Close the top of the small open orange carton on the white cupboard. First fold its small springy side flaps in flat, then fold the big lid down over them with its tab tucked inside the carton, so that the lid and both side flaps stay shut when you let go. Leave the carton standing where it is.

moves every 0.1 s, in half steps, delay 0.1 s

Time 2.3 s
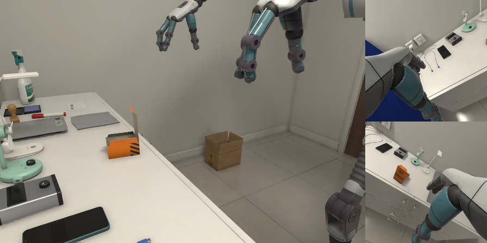C520 R500514503499600500414499449119t521486652i530630654m506630655e602407578 L544516369500600500586500551119t521513652i530370654m506370654e647459299

hold
Ri499500500m500498500
Ri497500500m500476498
Ri494500500m501446482
Ri493500499m502432454
Rm502450448
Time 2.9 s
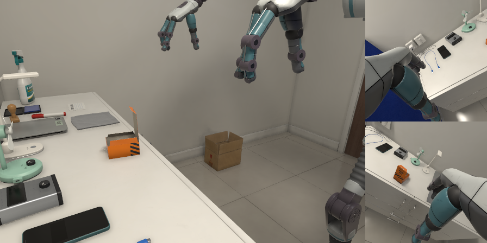C520 R500514503499600500414499449103t521486652i526629653m506591646e602407578 L544516369500600500586500551119t521513652i530370654m506370654e647459299

Rm502477461
hold
Rm501498492
Rt500502500i499502499m500500494
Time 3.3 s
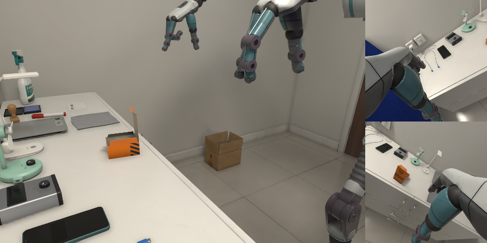C520 R500514503499600500414499449083t521486652i522625654m509554597e602407578 L544516369500600500586500551119t521513652i530370654m506370654e647459299

R500504500500494500500 L492498510t500499500
R501510502500488500500t500504501i499500500m500500498 L481496525t500492502i500505501m500503500
R499530506500478500500t500501501i500503499 L463494549t500499500i500501500m500502500
R496556512500468500500t500502501i500501500 L449494568498502501500t500498501i500504501m500505500e436494548
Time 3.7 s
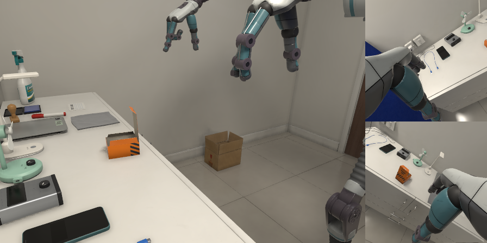C520 R500516503499600500417500445080t522489652i521624655m508555593e602410580 L542515372500600500586500551117t521510653i530373654m506371654e645459301

R487580509499462498500t500502501 L440498579496504505500t500497500i500505500m500505500e430492557
R476592504499460498500t500501500 L437502581496504505500t500495500m500505500e430496561
R469582494500466500500t500502500i500499500 L446506570497504507500t500494500i500505500m500505500e440502557
R467562486500476500500t500506502i500494502m500500499 L461510553t500496500i500503500m500505500
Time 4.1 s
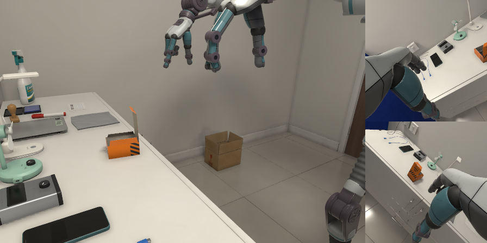C520 R497532504500600500435500424079t521490653i521624654m509554593e598436589 L529515388498600498587502549107t522506653i530379655m506377654e631458312

R468542481500482500500t500501500i500499500m499500500 L472508538499504506500t500493501i500504501m500503500
R468538481501484502500t500502501i500497501m500500499 L473508535497504507500t500485502i500510501m500505500
R463534481501484502500t500510502i500489502m500500497 L474510539497504507500t500497500i500502500m500503500
R456532477500484500500t500501500i500500499m501500500e472662469 L470514545496504505500t500500499i500499500m500501500e471504536
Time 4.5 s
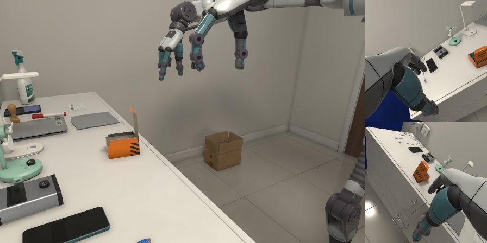C520 R489542500500600500447500415071t521495654i521619656m508554592e591473589 L522517398494600497588507547089t522494654i530387656m506383654e621460322

R451526470500484500500t500499500i500499500m500500501e465642451 L467516544496504505500t500492500i500504500m500504500e471502536
R451522463501484502500t500509501i501491501m500500498 L467516541497504507500t500502499i500500499m500502500e471506536
R445520455501482502500t500497499i500502499m500500501 L469524543497504507500t500500499i500501499m500505500e471514539
R439516445501480502500t500499499m500500501 L462526552497506509500t500502499m500501500e468516546
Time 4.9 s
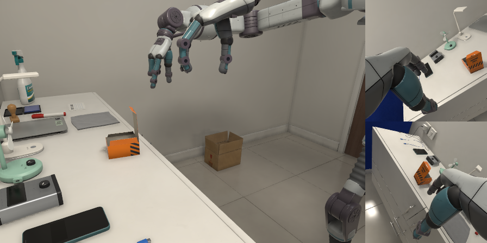C520 R478548493500600499458499409060t522502656i522611657m509554591e582499577 L515521407490599494589511544089t521495653i530387655m506385654e615461331

R430514436501478502500t500494498i500507498 L456534561495508511500t500489500i500505501m500504500e465520555
R425518428503478501500t500500499i500501499 L454546567493510512500t500498500i500503500m500502500e463526559
R422514420503478501500t500502499i500497500 L452554568493512514500t500497500i500505500m500505500e465532562
R426510412501476502500t500503500 L453558566491512516500m500505500e468536563
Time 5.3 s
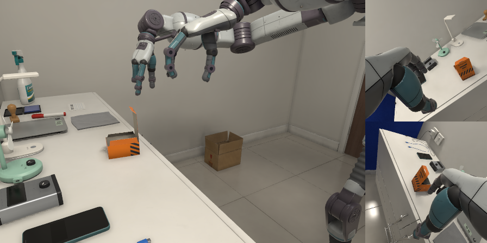C520 R465551481501600499471500404068t522497654i522617655m509554593e571509559 L506528419484598491591519538080t521490653i530390655m506389654e609464340

R432504406502476503500t500504500i500497500 L455560562492512517500t500497500i500504500m500505500e474556558
R440510403502478503500t500505501i500494501m500500499 L461568560492514517500i500505500m500505500e483602550
R446514401502480503500t500514501i500485501m500500496 L462574555491514518500t500495500i500505500m500505500e497634545
R454518399501480502500t500500499i500499500m500500501 L463580549489514519500t500496500i500505500m500505500e507646546
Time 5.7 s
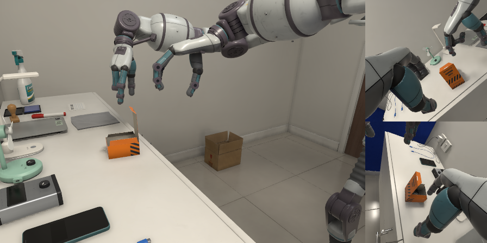C520 R451554459501600499490499401058t522504654i522609656m509554592e552510524 L495543433471595486591532527072t521488653i530395655m506395654e603484354

R461520396501480502500t500500499i500501499m500500501 L467584544490514521500t500495500i500505500m500505500e518646545
R473528395502480503500i500504499 L471590536490516524500t500496500i500505500m500505500e531646542
R482526406502482503500t500508501i500491500m500500498 L477582527490514521500t500500501i500501500m500501500e535620537
R494524430502488503500t500501500i499500500m500500501 L487568516492512517500t500490499i500507499m500504499
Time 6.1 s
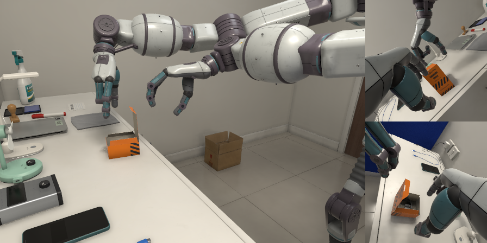C520 R445560437501600499505499400056t522505653i522608655m509554592e545502495 L488560440458589482588545514062t522483653i530400655m506401655e608512364

R498516458501492502500t500501500i500502500m500500501 L492544510495508513500t499500500i500501500m500501500
R499508484 Lt500497500i500503500m500502500
R498500497 Lt500503500i500499500
hold
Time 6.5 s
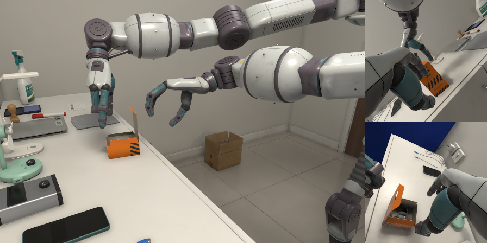C520 R445562431500600500509500400055t521506653i522610655m509554593e544499487 L487565442452586482586550510058t521481653i530403654m506402654e609516366

hold
hold
L500502500
hold
R498500501 L500500500
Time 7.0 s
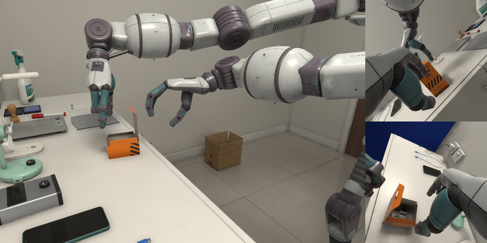C520 R445562432500600500509500400055t521506653i522610655m509554593e544499487 L487565442452586482586550510058t521482653i530403654m506403654e609516366

R498500501
hold
hold
R500498500
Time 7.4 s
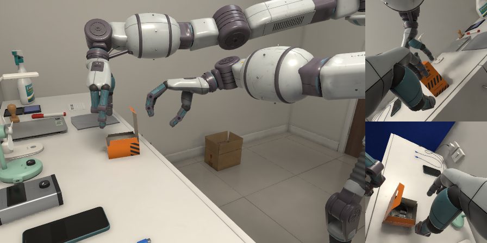C520 R445562432500600500508500400055t521506653i522610655m509554593e544499487 L487565441452586482586550510058t521482653i530403654m506403654e609516366

R500496500e499510510 L500496500
R500496500e497524521 L499494498e494508492
R500498500e495538528 Le489518488
Re493544529 Le488524486
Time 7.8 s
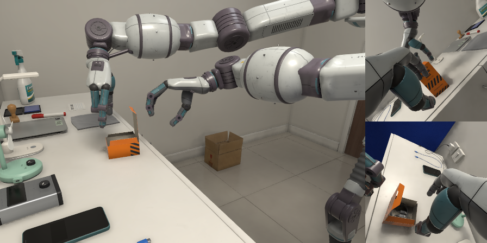C520 R445562432500600500509500400055t521506653i522610655m509554593e543503490 L487565441452586482586550510058t521482653i530403654m506403654e608518364

Re491546530 Le487530485
R498498501e491546526 Le486530486
R500498500e492542520 L500500500e487532487
R500500500e492536517 Le489528491
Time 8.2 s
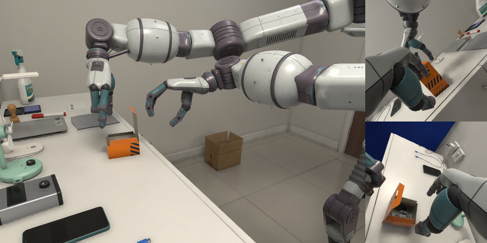C520 R445562432500600500508500400055t521506653i522610655m509554593e542510495 L487565441452586482586550510058t521482653i530403654m506403654e606523362

Re493530512 L500500500e492524491
R500502500 L500502500e494518494
L500502500e496512498
hold
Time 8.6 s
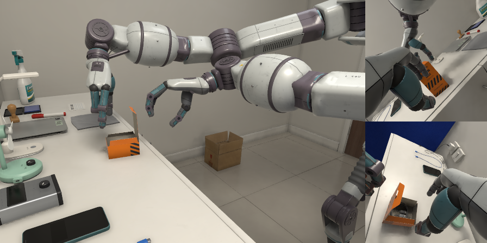C520 R445562432500600500508500400055t521506653i522610655m509554593e541518497 L487565442452586482586550510058t521482653i530403654m506403654e604529360

R500500500
hold
hold
hold
R508530494500492500500t500502500i500498500 L497504499
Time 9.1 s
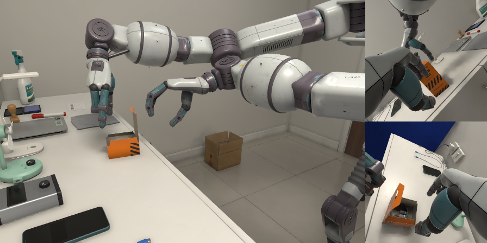C520 R445562432500600500509500400055t521506653i522610655m509554593e540518497 L487565441452586482586550510058t521482653i530403654m506403654e604529360

R517556489502486499500t500503500i500497500m500500499 L496504501
R517566489501482497500t501516500i501485500m500500497 L494506502
R508554497501482497500t500501500i500499500m499500500 L491506501
R503538501t500502500i500499500m500500501 L493506500
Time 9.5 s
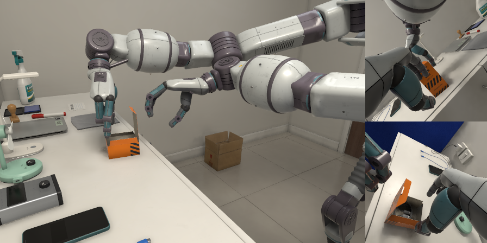C520 R447572430501600500518500402043t522514654i522601655m509554591e541520492 L486566442452586482586550510058t521482653i530403654m506403654e604529361

R501522502502496499500t499500500i499500500 L494504502
R498510501 L494504502
R499504498 L494504502
Rt500504500i500496500 L494506502
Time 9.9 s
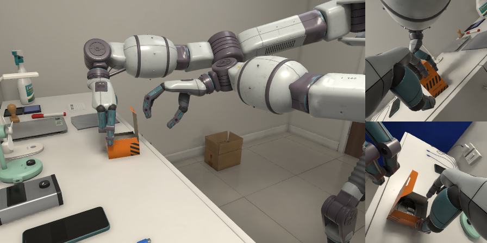C520 R447576430502600500522500402043t521514654i521602655m509554593e541519490 L484567442452586482586550510058t521482653i530403654m506403654e604530362

Rt500504500i500495500 L494506502
R498500501t500504500 L494506502
R498500501t500505500i500495500 L493504500
R498500501i500494500 L494504502
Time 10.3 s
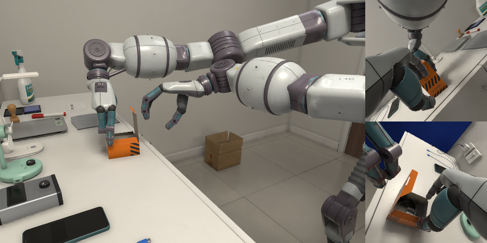C520 R447576430502600501522500402036t521519654i521596655m509554593e541519489 L483568442452586482586550510058t521482653i530403654m506403654e603530363

R498502501t500505500i501494500 L494504502
R498504501t500504500i501493500 L494506502
R498504501t500504500i501494500 L493506500
R500506500t500505500 L493506500
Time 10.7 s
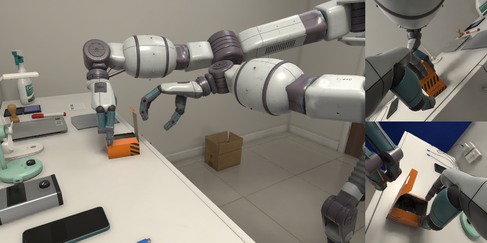C520 R447577431502600501522500402028t521523654i522590655m509554593e540519489 L481569442452586482586550510058t521482653i530403654m506403654e603530365

R500508500t500505500 L493504500
R500512500t501507499i501493499m500500499 L494504499
R498512501t501508498i501492498m500500497 L494504499
Rt501508498i501492498m500499496 L496504501
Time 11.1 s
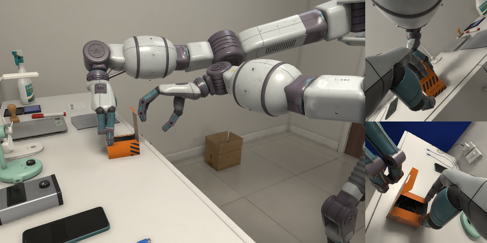C520 R447578430502600500522500402021t522529653i523586655m509554592e540519488 L480570442452586482586550510058t521482653i530403654m506403654e603531365

R499510503t500506499i501493499m500500496
Rt500505499i501495499m500500496
Rt500502500i500497500m500500496
Ri500499500m500500496
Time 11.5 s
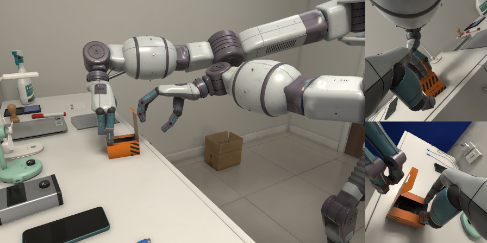C520 R447578430502600500522500402010t522536652i524579653m509554587e540519488 L480570442452586482586550510058t521482653i530403654m506403654e603531366

Rt499497501i499502501m500500496
Rt499496501i499504501 L497502499
Ri499505501m500501500 L486500497e495490503
Rm500500502 L474496493e491486508
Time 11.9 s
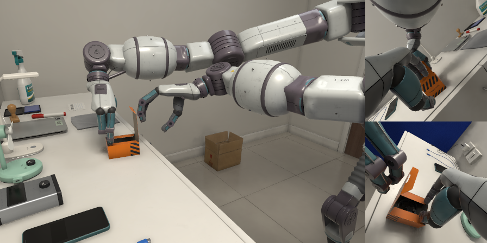C520 R447578430502600500522500402012t522535652i523580654m509554583e540519488 L480570442452586482586550510058t521482653i530403654m506403654e603530366

Rt500497501m500500504 L466496489e491486511
Ri499505501m500499504 L465502487e492490513
Rm500500504 L464504486
Rt500497500 L464508486
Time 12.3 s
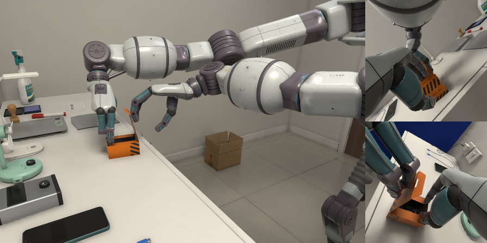C520 R447578431502600500522500402013t522534653i523581654m509554587e540519488 L473570440452586482586550510058t521482653i530403654m506403654e601528369

Rm500500502 L469510490
L476512492
R494502499t500497500i499505500m500500502 L484510494
R490496499500502500500i499505501m500500503 L488508493
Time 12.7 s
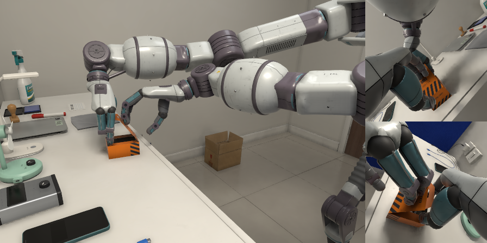C520 R447578431502600500522500402016t522532653i523582654m509554589e540518487 L467572438452586482586550510058t521482653i530403654m506403654e600528371

R481492511502512499500t500495500i499507500 L489508495
R476492526503524498500t500492500i499508500m500500502 L491508497
R475492527502530499500t500490501i499510500 L490510499
R475498520499530503500 L488512496
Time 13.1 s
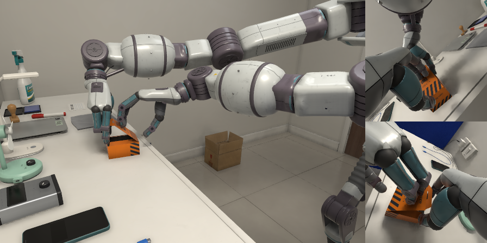C520 R443577433503600501514501401024t521527653i522589654m509554592e540516488 L465573437452586482586550510058t521482653i530403654m506403654e600528372

R479502512499528503500t500496500i500504500 L485518496
R485504510501522502500 L483520492e497498514
R493502507500514500500 L487518495502500496500e496494512
R501502504500506500500 L489512495503500493500
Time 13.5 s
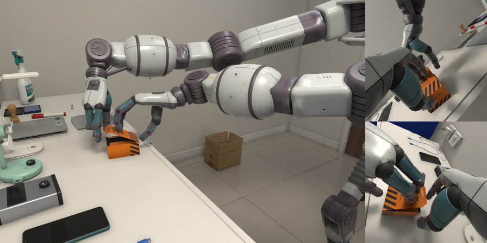C520 R439576436503600501493502400035t521520653i522596654m509554593e541520494 L462577436452586482586550510058t521482653i530403654m506403654e599528376

R507504503502502499500 L493508497504500492500
R507502503501500497500 L497504499503500493500
R509502503501500494500 L500500500501500497500
R512502504503500493500 L501500502498500504500
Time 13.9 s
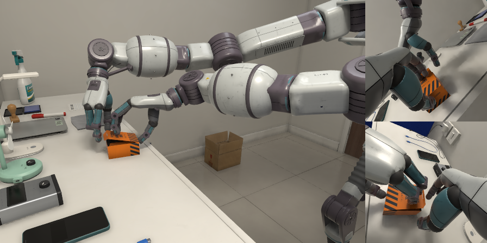C520 R440577437504600502491502400035t521520653i522596654m509554593e541521496 L461578436457589484588545511058t521482653i530403654m506403654e599527377

R513502505503500493500
R513502505 L503502501499500503500
R512502504502500496500
R511502505502500496500
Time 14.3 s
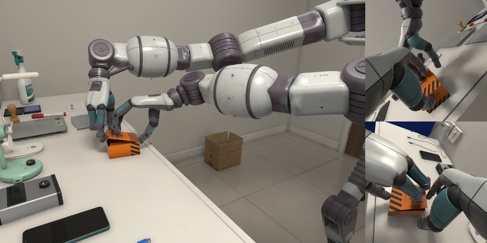C520 R442577438508600503491504400035t521520653i522597654m509554593e542522497 L461578436455588483587547511059t521482653i530403654m506403654e599528377

Ri500499500
hold
hold
hold
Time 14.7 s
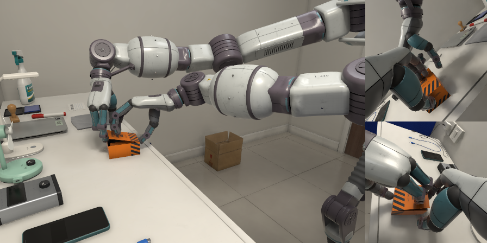C520 R444577439509599504491505401035t521520653i521596654m509554593e542522498 L461578436455588483587547511059t521482653i530403654m506403654e599528376

hold
hold
R502500499
R502500496
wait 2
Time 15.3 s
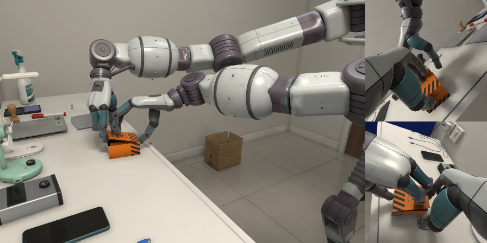C520 R444577438509599504491505401035t521520653i521596654m509554593e542522498 L461578436455588483587547511059t521482653i530403654m506403654e599528376

hold
L497500499501498497500
Ri499500500 L496502498502498492500
L493502497504498488500
L495504496505500487500
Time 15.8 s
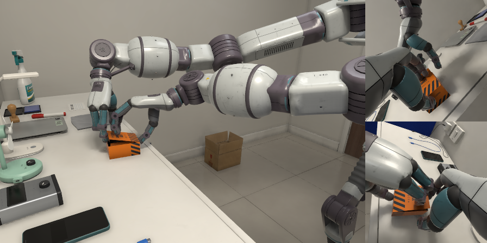C520 R444577438509599504491505401035t521520653i521596655m509554593e542522498 L461579435458589483589544512059t521482653i530403654m506403654e599527378

R498500501 L496504498505500487500
L496504498504500488500
R496498498498500501500i500498500 L496504498504500488500t500499501i500500501
R493500497 L496504498505500489500
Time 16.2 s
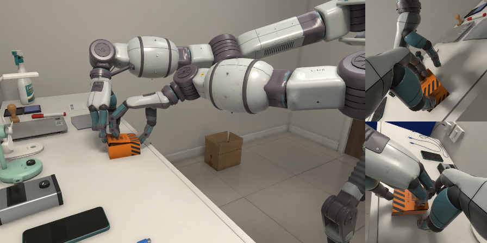C520 R444577438509599504491505401036t521520653i521597655m509554593e542522497 L460579435465593486592536513059t521482653i530403654m506403654e598525380

R489498495498500504500 L497502499505500489500
R487494495497500507500 L497502499503500491500
R488490496497500507500i500501500 L497502499503500491500t500500499
R488486496499500506500 L497502499504500492500
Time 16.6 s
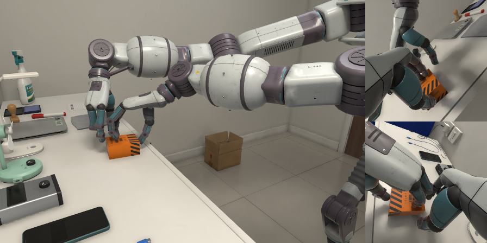C520 R441576437506600502491503400035t521519653i521596655m509554593e542521496 L460580435473596489595528514058t522481654i530403655m506403654e597523383

R491486497499500506500 L497504499504500492500i500500499
R493488497 L496506498503500493500
R496494501 L497506499i501501499
hold
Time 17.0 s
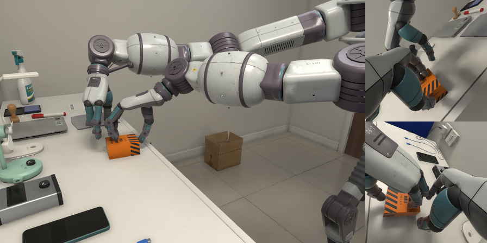C520 R440573436503600501491502400035t521519653i521596655m509554593e541520496 L460580435477597492596524515058t522481653i529402654m506403654e596522384

hold
R499500498 Li500501501m499499501
hold
hold
R498478501500502500500t500496500i500504500e497490514 L503496501e493478490
